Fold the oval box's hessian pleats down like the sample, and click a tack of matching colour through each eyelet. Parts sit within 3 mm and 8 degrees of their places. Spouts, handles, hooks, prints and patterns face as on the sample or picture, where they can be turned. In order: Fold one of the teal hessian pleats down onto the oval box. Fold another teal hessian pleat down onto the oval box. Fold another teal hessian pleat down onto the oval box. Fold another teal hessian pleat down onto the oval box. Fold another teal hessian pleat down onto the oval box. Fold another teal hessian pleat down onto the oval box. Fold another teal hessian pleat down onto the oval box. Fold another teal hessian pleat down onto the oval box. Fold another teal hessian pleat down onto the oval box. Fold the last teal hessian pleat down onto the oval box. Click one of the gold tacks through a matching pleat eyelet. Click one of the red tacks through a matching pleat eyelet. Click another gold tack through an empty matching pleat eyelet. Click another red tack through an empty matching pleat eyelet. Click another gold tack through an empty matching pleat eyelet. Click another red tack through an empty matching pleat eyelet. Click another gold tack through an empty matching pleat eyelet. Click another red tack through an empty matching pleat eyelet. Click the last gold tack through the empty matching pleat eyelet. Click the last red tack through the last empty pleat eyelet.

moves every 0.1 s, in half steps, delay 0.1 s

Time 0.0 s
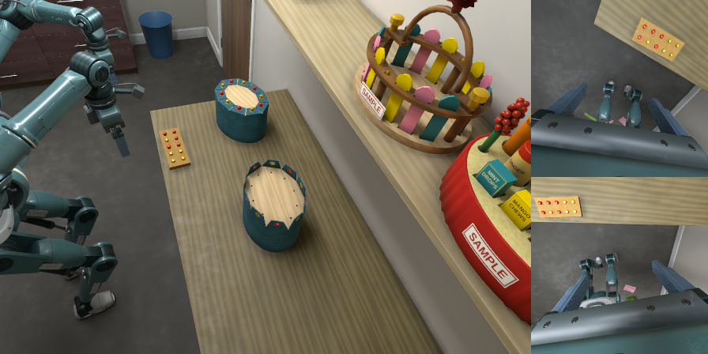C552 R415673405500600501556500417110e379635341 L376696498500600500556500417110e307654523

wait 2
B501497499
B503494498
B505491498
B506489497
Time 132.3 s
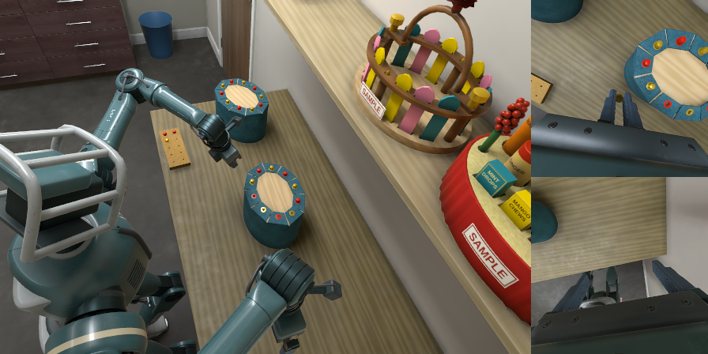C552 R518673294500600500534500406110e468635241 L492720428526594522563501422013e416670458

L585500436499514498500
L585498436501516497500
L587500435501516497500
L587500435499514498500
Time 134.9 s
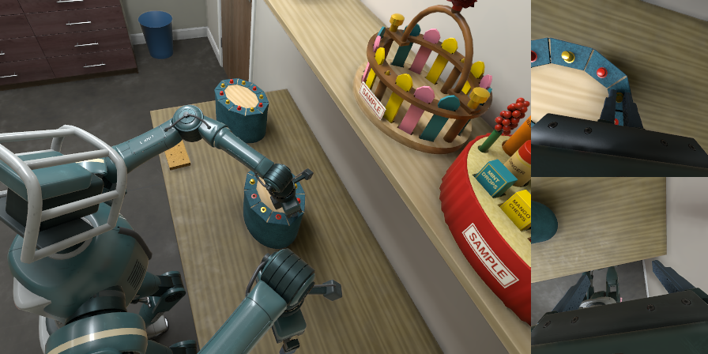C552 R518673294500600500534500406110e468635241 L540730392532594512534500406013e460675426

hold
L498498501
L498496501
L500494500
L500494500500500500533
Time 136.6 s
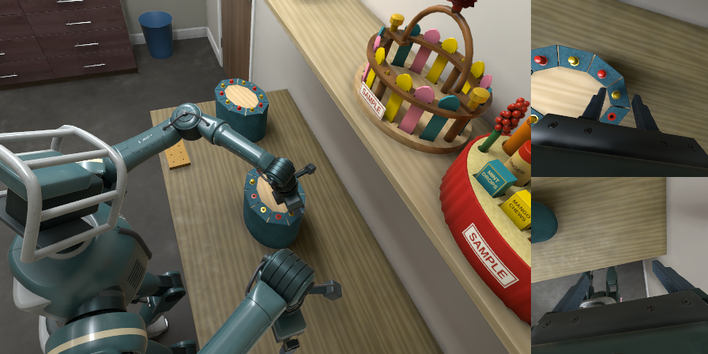C552 R518673294500600500534500406110e468635241 L541723391532594512534500406046e460672425

hold
L500500500500500500460
L500500500500500500466
hold
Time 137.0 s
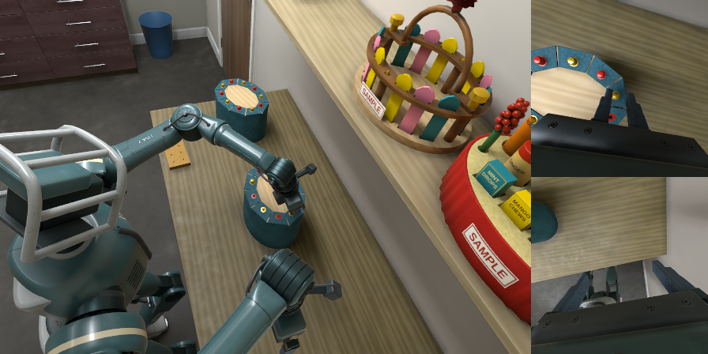C552 R518673294500600500534500406110e468635241 L541723391532594512534500406020e460672425

hold
hold
hold
hold
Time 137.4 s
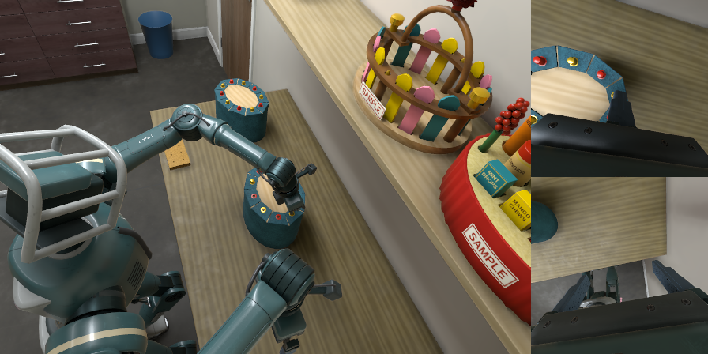C552 R518673294500600500534500406110e468635241 L541723391532594512534500406000e460672425

hold
L499514506e498498504
L498528508
L499526506
L499516503
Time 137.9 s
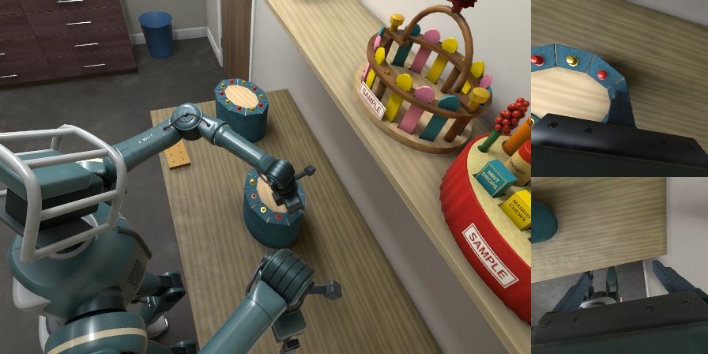C552 R518673294500600500534500406110e468635241 L541727392532594512534500406000e460672425

L500508500
L500504500
L500506500
L500508500
L500510500
hold
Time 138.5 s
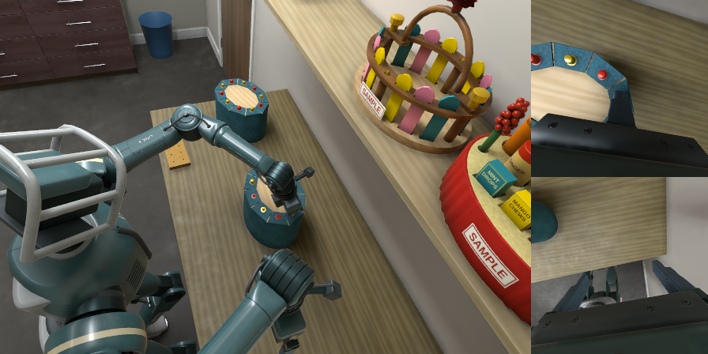C552 R518673294500600500534500406110e468635241 L541728392532594512534500406000e460673426

hold
L503534501
L504554502
L504558502
L504552502
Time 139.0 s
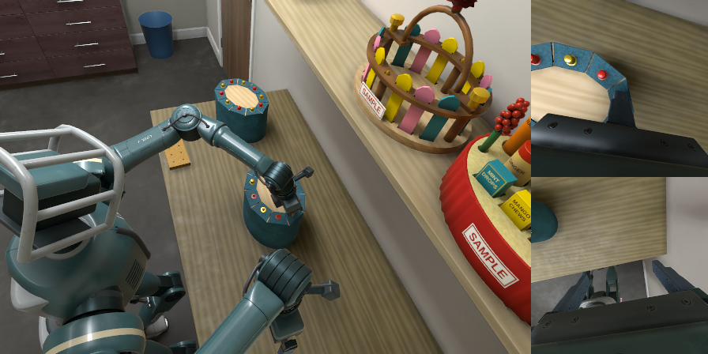C552 R517672293501600501534500406110e468635241 L541728392534593512534500406000e460674426

L503524501
L500494500
L500476500
L500464500
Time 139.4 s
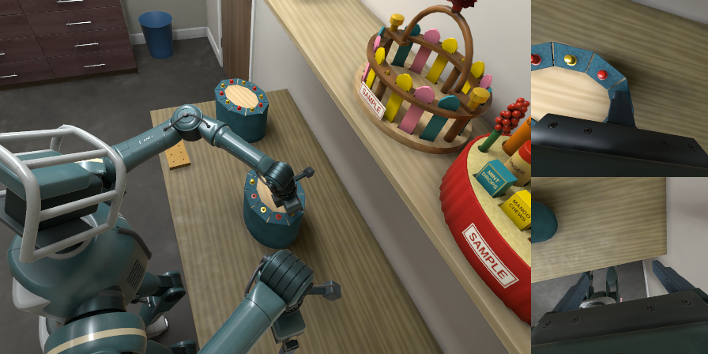C552 R518673294500600500534500406110e468635241 L541728392532594512534500406000e460673426

L499474498
hold
hold
hold
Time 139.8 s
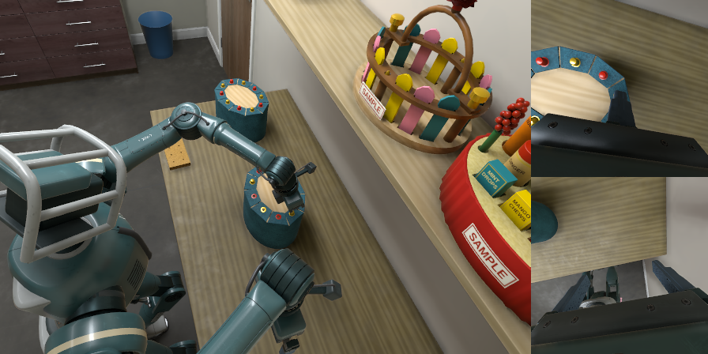C552 R518673294500600500534500406110e468635241 L541723392532594512534500406000e459671425

hold
L497508499
L494516499500500500534
hold
L499504498
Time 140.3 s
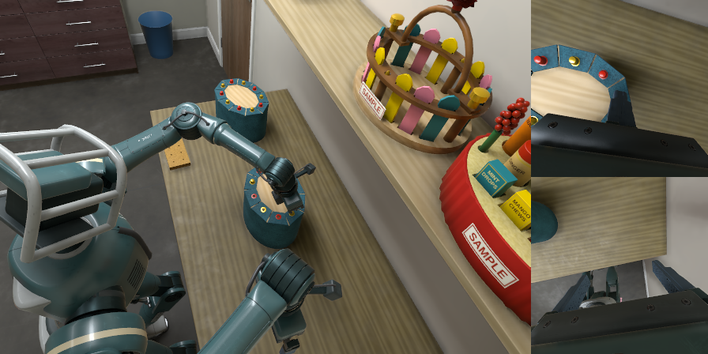C552 R518673294500600500534500406110e468635241 L540725392532594512534500406003e459672426

hold
hold
hold
L500502500
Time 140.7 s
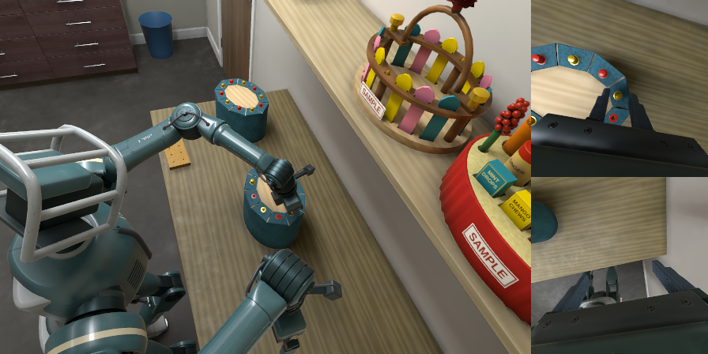C552 R518673294500600500534500406110e468635241 L540725392532594512534500406034e459672426

L500516500
L500528500
L498528501
L498516501
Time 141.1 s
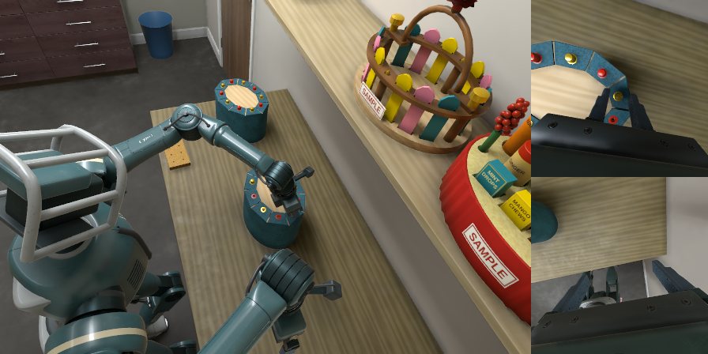C552 R518673294500600500534500406110e468635241 L540728392532594512534500406034e460673426

L500506500
hold
L500502500500500500466
hold
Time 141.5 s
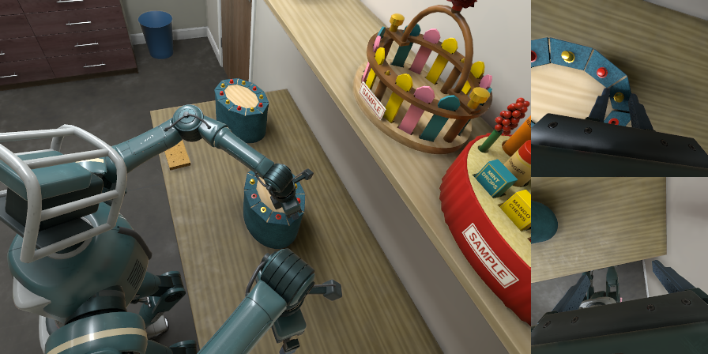C552 R518673294500600500534500406110e468635241 L540730392532594512534500406034e460674426

L500500500
hold
hold
hold
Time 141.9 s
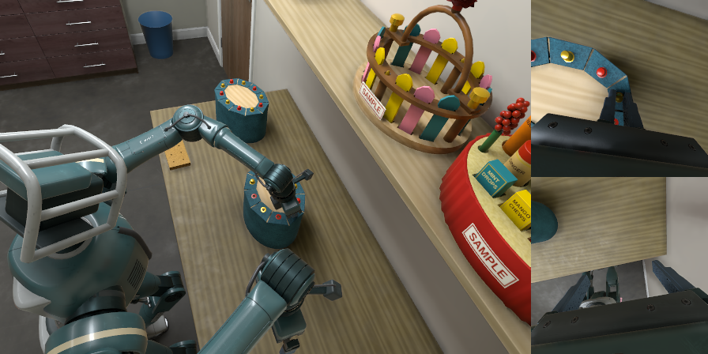C552 R518673294500600500534500406110e468635241 L540730392532594512534500406013e460674426

hold
L500494500
L500490500
L500490500
hold
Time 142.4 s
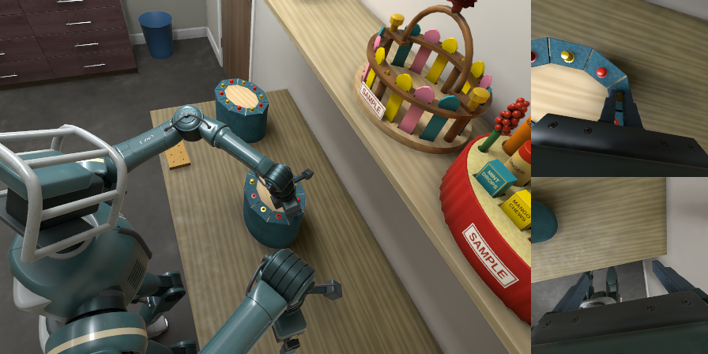C552 R518673294500600500534500406110e468635241 L540730392532594512534500406013e460674426

hold
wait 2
L500500500
L500506500500500500513
hold
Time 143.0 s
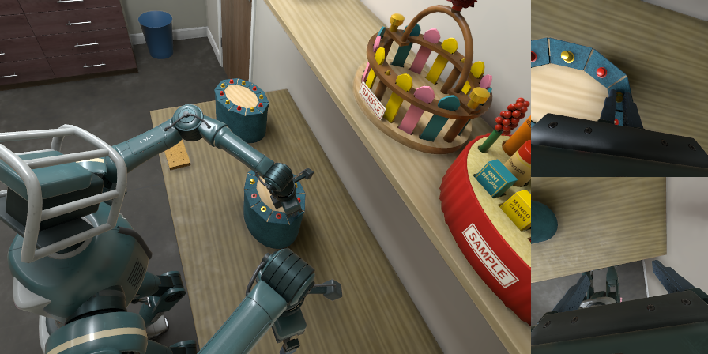C552 R518673294500600500534500406110e468635241 L540730392532594511534500406013e460674426

L498504501
hold
L500498500500498500500
L498474501500494500500
L493450507500490500500
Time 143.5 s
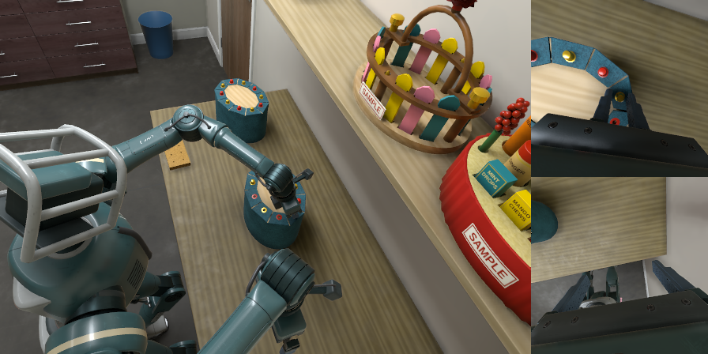C552 R518673294500600500534500406110e468635241 L540730392532594512534500406026e460674426

L468448532500488500500
L441464560500488500500
L426482578500488500500e433480571
L423494580500488500500e428486570
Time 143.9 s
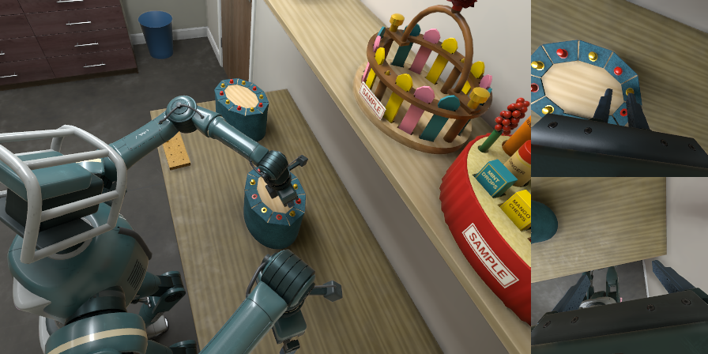C552 R518673294500600501534500406110e468635241 L533721398531594514542500409026e454669432

L421500579501486502500
L420502580499486503500
L421502581498488501500
L423500580500488500500
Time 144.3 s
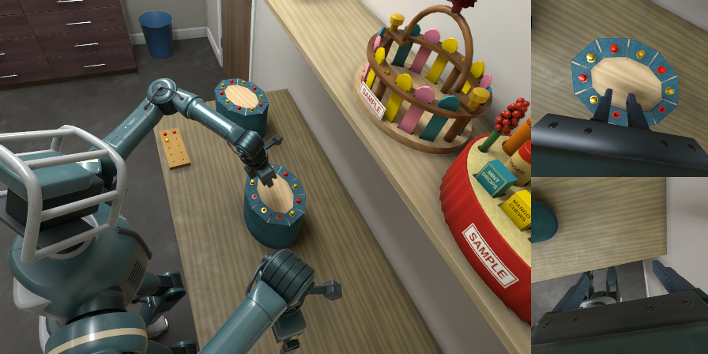C552 R518673294500600501534500406110e468635241 L516720415530594517550500414026e437668447

L421500579501488502500
L421502579501488502500
L423502580501486502500e409518535
L420502580501486502500e409520528
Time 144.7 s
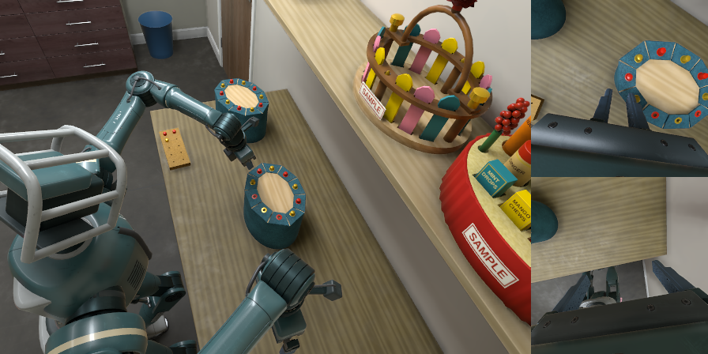C552 R518673294500600501534500406110e468635241 L500720433529594520558500418026e418672458

L421502579500488500500e410530522
L421504579498488501500e412538517
L421506579499486503500e413540511
L421508579501486502500e412542505
